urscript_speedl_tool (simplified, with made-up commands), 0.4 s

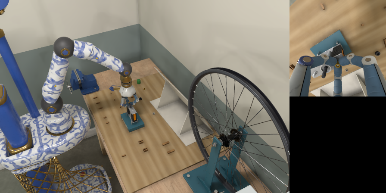R -136 1009 1081, -1 100 -1, 59 1 80, 6, tips 0 -11 132, 10 5 132, -9 6 132. Base. Camera 1140, -3 66 75, 100 4 0

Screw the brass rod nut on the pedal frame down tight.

speedl(in_tool([0.000, 0.000, 0.001, 0.00, 0.01, 1.20]), a=5)
rq_move(255)
set_thumb([0.000, 0.000, 0.000])
set_index([-0.003, -0.001, -0.002])
set_middle([0.001, 0.000, -0.002])
set_base([0.000, 0.000, 0.000])
